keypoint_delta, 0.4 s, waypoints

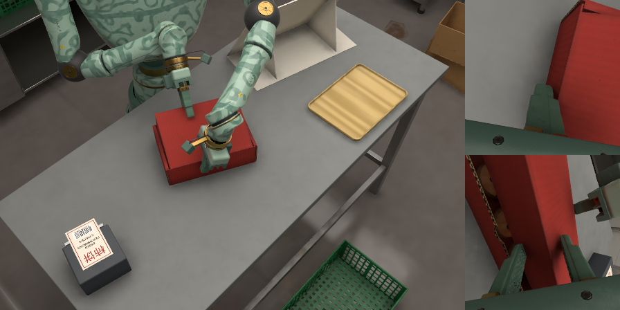R -125 993 868, 22 71 -67, 22 -71 -67, 45. L -77 1055 722, -27 96 -3, -32 -7 95, 0. Base. Camera 1113, 0 81 59, 100 0 0

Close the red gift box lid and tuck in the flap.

R497514505501497498499504504 L500501501499499500499499500 B500500500
